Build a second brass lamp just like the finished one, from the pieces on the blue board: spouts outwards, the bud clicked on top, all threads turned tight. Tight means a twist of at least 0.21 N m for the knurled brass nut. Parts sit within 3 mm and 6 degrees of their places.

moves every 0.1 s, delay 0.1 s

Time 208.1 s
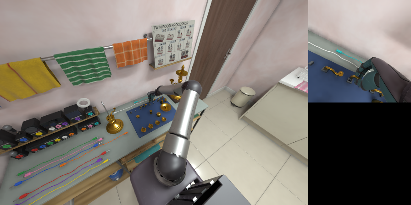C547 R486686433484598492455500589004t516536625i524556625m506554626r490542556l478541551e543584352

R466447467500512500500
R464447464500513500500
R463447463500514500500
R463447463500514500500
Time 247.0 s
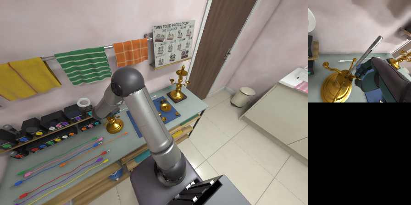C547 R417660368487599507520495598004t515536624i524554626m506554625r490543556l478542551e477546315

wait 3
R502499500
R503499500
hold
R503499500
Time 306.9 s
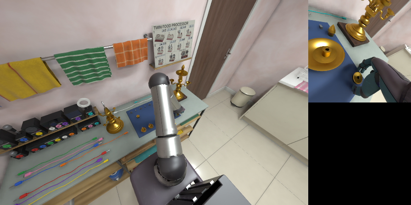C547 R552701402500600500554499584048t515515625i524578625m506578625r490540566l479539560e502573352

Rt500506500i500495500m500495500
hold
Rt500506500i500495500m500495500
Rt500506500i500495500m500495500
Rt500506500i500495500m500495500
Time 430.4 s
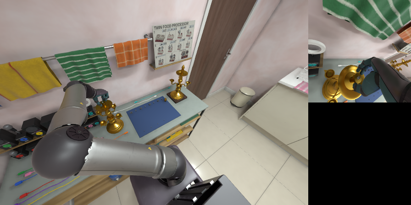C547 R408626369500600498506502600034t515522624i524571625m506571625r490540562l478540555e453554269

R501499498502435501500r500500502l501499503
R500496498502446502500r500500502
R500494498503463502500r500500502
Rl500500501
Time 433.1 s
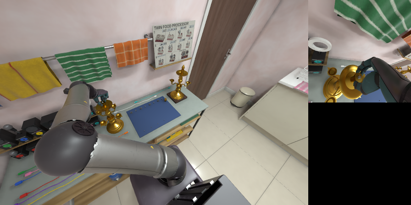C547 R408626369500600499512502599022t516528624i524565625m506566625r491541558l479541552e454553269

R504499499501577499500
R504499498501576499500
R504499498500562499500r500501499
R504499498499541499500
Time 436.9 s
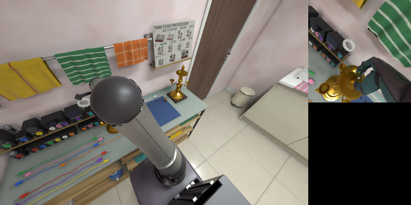C547 R408626368500600500434500575024t515527624i524566626m506567625r490540564l479539558e479536288

R502500500500537500500t501513497i499494498m500494498r500500497
R502500500500552500500r500500497l500500498
R502499500501563500500t501514496i499493498m499493498r500500497l500500498
R503498500501570499500t501516496i499492498m499492498l500500498
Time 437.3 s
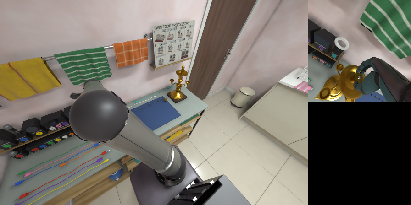C547 R408627369500600499459501591023t515528624i524566625m507567625r490540560l479540555e469540279

R503498500502574499500t501518495m500492497r500501497l500501498
R503498499502576499500m500492497l500501498
R503498499502577499500
R503499499501577499500r499501499l500501499
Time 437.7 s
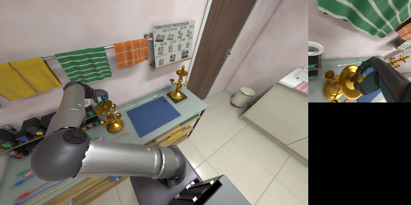C547 R408626369499600499531501595023t515528624i524565625m506566625r491541557l479540552e449558268

R504499499500576499500
R504499498500562499500
R504499498499541498500r500502499
hold
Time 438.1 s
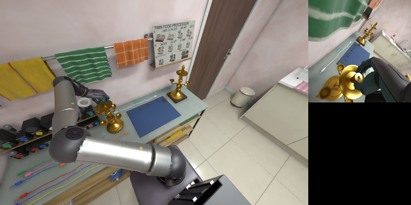C547 R408626369499600501589501546023t515528624i524565625m506566625r490542556l478541551e438575281

hold
R504499498499503500500
hold
hold
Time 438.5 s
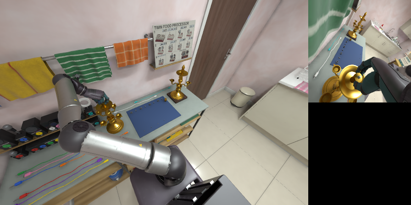C547 R408626368500600501596499529023t516528624i524565625m506566625r490543556l478541551e437578287

Rt500517495m500493498
R504499499499499500500t500508498i499496499m500497499
R504499499499494500500t500499500i500501500m500501500
R503499499499475500500t500498500i500503500m500502500e502490474
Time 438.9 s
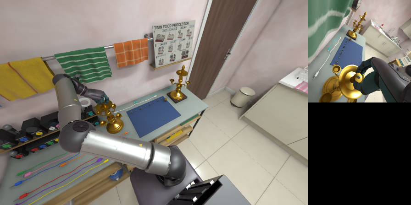C547 R408626368500600500596500529023t516527624i524565625m506566625r490543556l478541551e437578287

R503499499499454500500t500496500i500505500m500505500
R502499499500437500500
R502499500500429500500r500499501l500500501
R502499500500425500500t499499500i500501500r500498504
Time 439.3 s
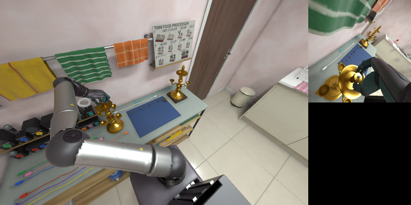C547 R408626369500600500574501567032t516523624i524570625m506570625r490543556l478541551e439572277

R502500500501424500500r500499503l500498505
R502501499501423500500r500499506l500499503
R501502498501424500500l501497504
R500501498501430500500r500500502l501498503
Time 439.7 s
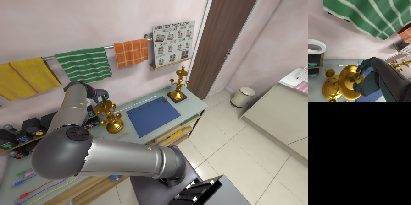C547 R408627369500600498504502600033t516522625i524571625m506571625r490541561l478540555e453554269

R500499498502436501500r500500502l501499503
R500496498502446502500r500500502
R500494498502462502500m500501500
Rr500500502l500501501
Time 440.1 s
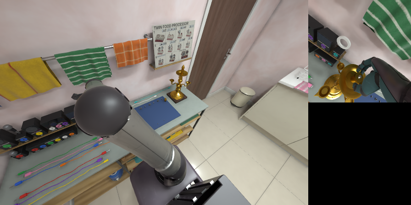C547 R408628369502600498443502582033t515522625i524571625m506571625r490541564l479538558e472539283

hold
Rr500499501
Rr500499501l500500501
hold
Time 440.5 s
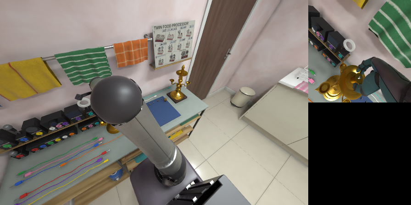C547 R408627368501600500433501574034t515522625i524571625m506572625r490541566l479539559e479536288

Rt500505500i499495500m500495500
hold
Rt499505500i500495500m500495500
Rt499500500i500495500m500495500
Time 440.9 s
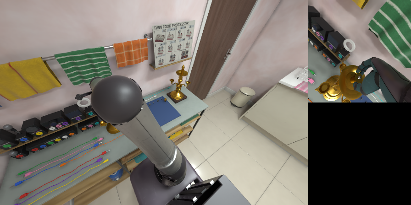C547 R408627368501600500433501574026t516526625i523567625m506568625r490540566l478539560e479536288

Rt500503500i500499500m500499500
Rt501510497i499496498m500496498r500500498l500500498
Rt502518495i499494498m500494497r500500497l501500497
Rt502519494i499492498m500492497
R502499500500505500500t501518495i499491498m500491497r500500497l501501497
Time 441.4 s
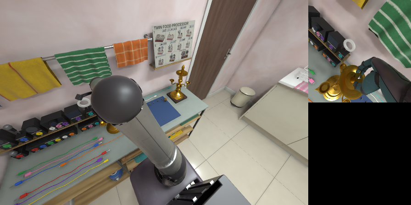C547 R408627368501600500433501574023t516528624i524565625m506567625r490540564l479539558e479536288

R502500500500520500500r500500497e478509476
R502500500500536500500r500500497l500500498
R502500500500551500500r500500497l500500498
R503499500501562500500
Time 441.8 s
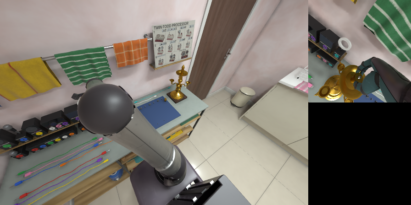C547 R408627369500600499456501590022t515528624i524565625m507566625r490540560l479540555e470540280

R503498500502570499500t502518495r500501497l500501498
R503498500502575499500
R503498499502577499500
R503498499501577499500r499501498l500501498e443569516
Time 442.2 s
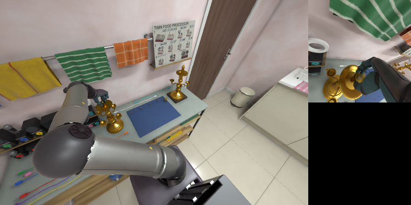C547 R408626369500600499519501598023t516528624i524564625m507566625r490541558l479541553e455552269

R504499499501577499500
R504499498500577499500
R504499498500565499500r500502499
R504499498499544499500
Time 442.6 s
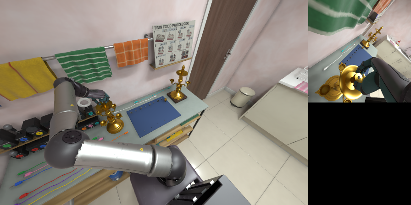C547 R408627369499600500584501554023t516528624i524565625m507566625r490541556l478541551e439572276

hold
hold
hold
hold
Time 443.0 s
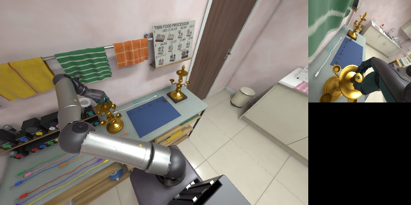C547 R409627368500600500596500529023t517528624i524565625m507566625r490543556l478541551e437578286

hold
R503499498499499500500t500510498i499496499m500496499
R503499498499494500500t499500500i500499500m500499500
R503499499500475500500t500498500i500502500m500502500
R502499499500454500500t500496500i500504500m500504500
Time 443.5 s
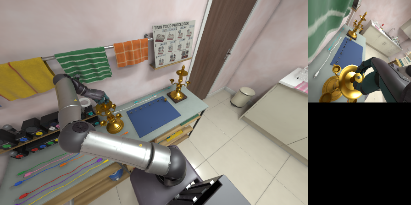C547 R409627368500600500595500530024t517526625i524565625m507566625r490543556l478541551e437578286

R502499499500437500500t499496500i500506500m500506500r500499502l500499501e519463443
R502499499500429500500m500504500r500497503l501497503
R502500500500425499500t499499500i499503500r500498506l501498505
R502500500501424499500r500499504
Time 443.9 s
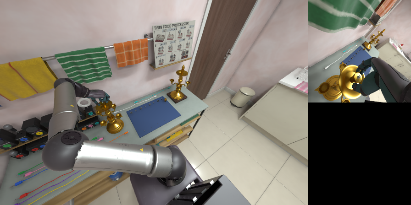C547 R408626369499600499567501574034t517522625i524570626m507571625r490542557l478540552e441569272

R502501499501424500500t499500500
R501501498501425500500r500500502l500501503
R501500498501430501500
R500499498502436501500r500500502l500500503
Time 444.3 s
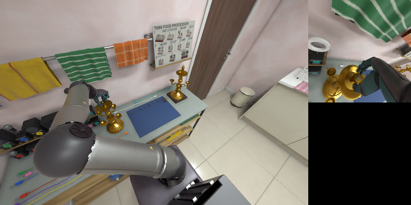C547 R408627369501600498495502600035t516522625i523572625m507571625r490541562l479539556e458549271

R500496498502445502500r500500502
R500494498502462502500r500500502
Rr500500502
hold
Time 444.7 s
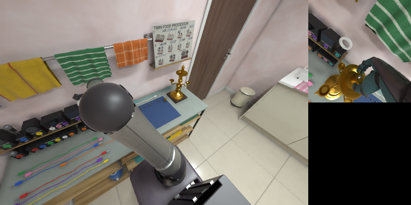C547 R408628369501600499439501579035t515522625i523572625m507571625r490541564l478539559e476537286

hold
hold
hold
Rt500507500i500495500m500495500
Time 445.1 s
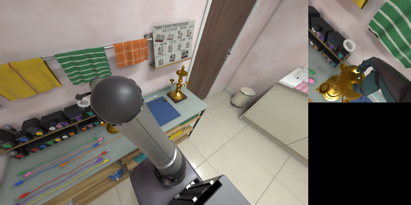C547 R408627368500600500433500574035t515522625i523572625m507571625r490541566l478539559e479536288

hold
Rt500507500i500495500m500495500
Rt499501499i500494500m500495500
Rm499500500
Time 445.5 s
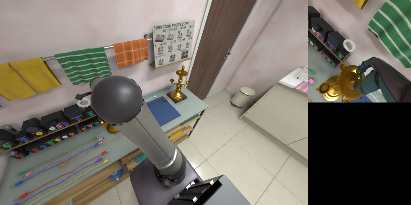C547 R408627368500600500433500574026t515526625i523567626m507568626r490541566l478539559e479536288

Rt500507498i500498499m499498499
Rt501515496i499496498m499495497r500500498l501500498
Rt502519495i499494498m500492497r500500497
R502499500500505500500t501515496m500493498l501500497
R502500500500520500500r500500497
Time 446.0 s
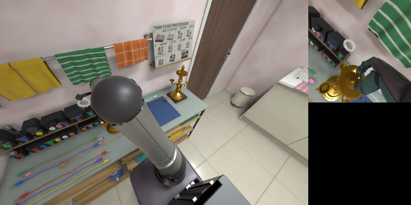C547 R408627368500600500433500574023t515528624i524566625m506567625r490541564l479539558e479536288

R502500500500536500500t501515496r500500497l500500498e460519459
R502500500500551499500i499493498l500500498
R502499500501562499500t502517495m500492497r500500497l500500498
R502499500501570499500t502519495i499491498m500491497l500501498
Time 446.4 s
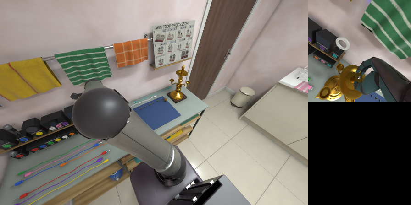C547 R408627369500600499456501590023t515528624i524565625m506566625r490540561l479539555e470540280

R503498500502574499500r500501497l500501498
R503498499502577499500t501520494i498491497l500501498
R503499499502577499500l500501498
R503499499501578499500r499501499
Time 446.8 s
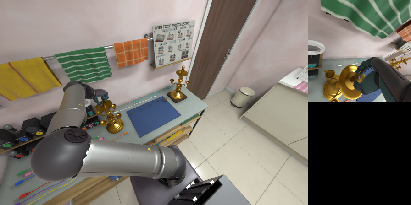C547 R408626369499600499538501592023t515528624i524565625m507566625r490541557l478541552e445563269

R504499498500577499500
R504499498500565499500
R504499498499544498500t502520494r500501499l500501499
hold
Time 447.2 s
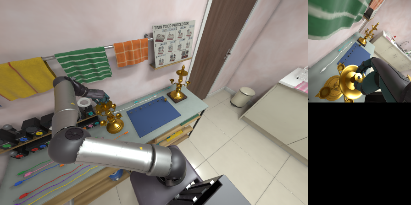C547 R408626369499600501588501547023t515528624i523565625m507566625r490542557l478541551e438575281

hold
R504499498
hold
hold
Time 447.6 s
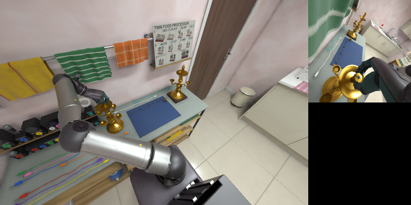C547 R408626368500600500596500529023t516528624i524565625m507566625r490543556l478542551e437578287

R504499498500499500500t500510498i499496499m500496499
R504499499500494500500t499500500i500500501m500501500
R503499499500475500500t500498500i500502500m500502500e502490472
R503499499499455500500t499496500i500504500m500504500
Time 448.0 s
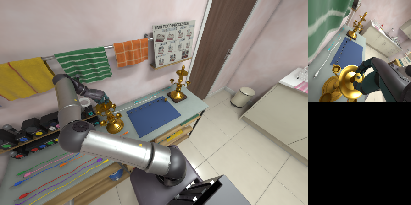C547 R409626368500600501595500530024t517527625i524566626m507566625r490543556l478542551e437578286

R502500499499437500500t499496499i500505499m500505500
R502499500500429500500
R502500500500425500500r500498503l500499501
R502501500501424500500t499500500r500498506l501498505
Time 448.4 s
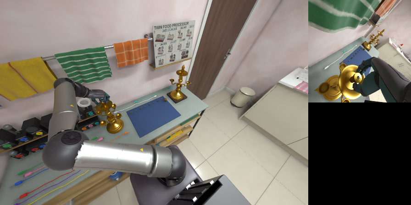C547 R408626369499600499567501574033t516522624i524570625m507571625r490543556l478542551e441568273

R502501499501423500500r500498506l500498504
R501502498501424500500r500500503l501498506
R501500497501430500500r500500502
R501499498502436501500r500500502l501499504
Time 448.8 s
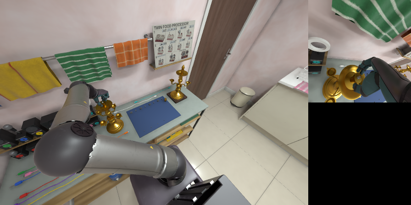C547 R408627369500600498494502600034t515522624i524571625m507571625r490540562l478540555e458549271

R500496498502446502500r500499503
R500494498502463502500r500500502
R500494499502479502500r500500502
hold
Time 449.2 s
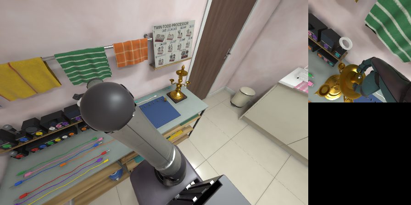C547 R408627369501600499439501579034t515522624i524571625m507571625r490540565l479539559e476537286

R501498499
hold
hold
Rt500505500i500497500m500495500
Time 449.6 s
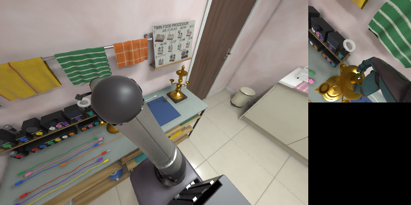C547 R408627368500600500433500574034t515522624i524571625m507571625r490540566l479539559e479536288

hold
Ri500497500m500495500
Rt500504500i500497501m500495500
Rt500499500i500497501m500499500
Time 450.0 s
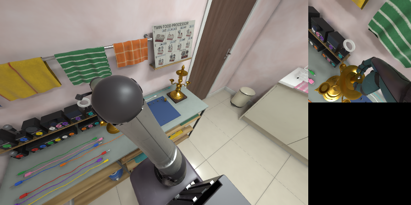C547 R408627368500600500433500574027t515526624i524568625m507567626r490540566l479539559e479536288

Ri500496500
Ri500494500
Rt500503499i500498499m500497499
Rt500510498i499495498m499494498r500500499l500501499
Rt501517496i499492497m499491497r500500497l501500497
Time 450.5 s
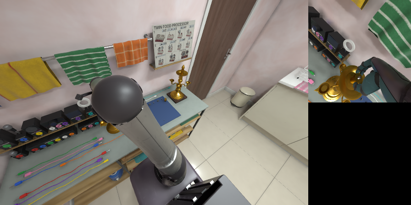C547 R408627368500600500433500574025t515525624i524565626m507566626r490540566l479539559e479536288

R502500499500505500500t501515496
R502500499500520500500t501512497i499493498m500493497r500500497l501500497e476509476
R502500500500535499500r500500497l501500497
R502500500500551499500t501512497i498492498
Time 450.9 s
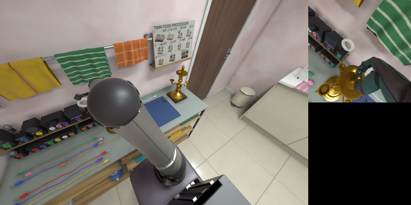C547 R408627368500600499445501583023t515527624i524565625m506566625r490540562l479539555e474538283

R503499500500562499500t501514496m500492497r500500497l500500498
R503499500501570500500t501516495i498491497m500491497r500501497l500500498
R503498499502575500500t501517495i499490497
R503498499502577499500m499491497r500501498l500501498
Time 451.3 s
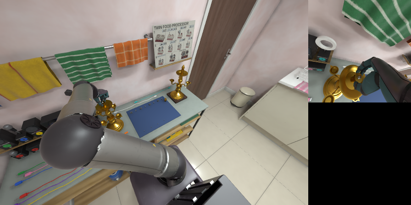C547 R408627369500600498499502600022t515527624i524564625m507565625r490540559l479539553e460548272

R503498498502577499500e443570515
R503499498501577499500
R503499498501577499500r499501499l500501499
R503499497500565499500
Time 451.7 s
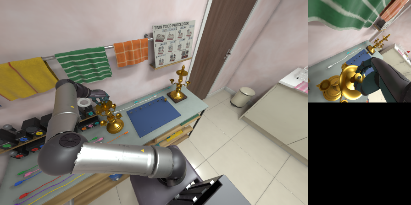C547 R408627369499600500579501562022t515527624i524564625m506565625r490541557l479540552e439572276

R504499498499543499500
R504499497499522499500t502518495r500502499l500501500
hold
R503499498
